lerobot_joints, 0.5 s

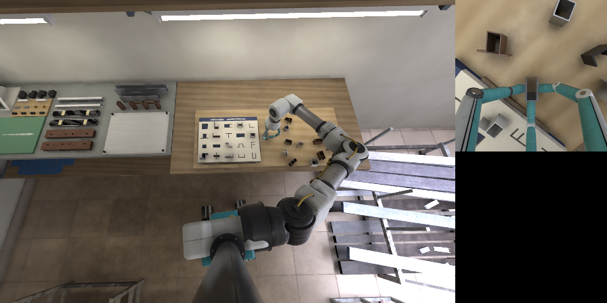R joints 60 58 -74 87 -105 79 22, 516 -327 885, 0 0 -100, -99 -10 0, 22, tips 0 -17 199, 15 10 200, -15 9 199. Torso joints 476. Base. Camera 33 -18 1975, 36 -5 -93, -14 -99 0
{"j1.pos": 59.8, "j2.pos": 58.3, "j3.pos": -74.4, "j4.pos": 86.5, "j5.pos": -105.4, "j6.pos": 78.7, "j7.pos": 21.6, "grip.pos": 13, "thumb_x.pos": 0.0, "thumb_y.pos": -17.0, "thumb_z.pos": 199.4, "index_x.pos": 15.3, "index_y.pos": 9.8, "index_z.pos": 199.8, "middle_x.pos": -14.8, "middle_y.pos": 8.5, "middle_z.pos": 199.1, "t1.pos": 475.9, "forward.pos": 0.0, "left.pos": 0.0, "turn_left.pos": 0.0}

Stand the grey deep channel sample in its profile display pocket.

{"j1.pos": 63.9, "j2.pos": 61.3, "j3.pos": -75.2, "j4.pos": 97.4, "j5.pos": -103.8, "j6.pos": 83.6, "j7.pos": 16.6, "grip.pos": 4, "thumb_x.pos": 0.0, "thumb_y.pos": -11.4, "thumb_z.pos": 197.7, "index_x.pos": 8.4, "index_y.pos": 4.4, "index_z.pos": 197.0, "middle_x.pos": -8.8, "middle_y.pos": 6.5, "middle_z.pos": 197.1, "t1.pos": 475.6, "forward.pos": 0.0, "left.pos": 0.0, "turn_left.pos": 0.0}
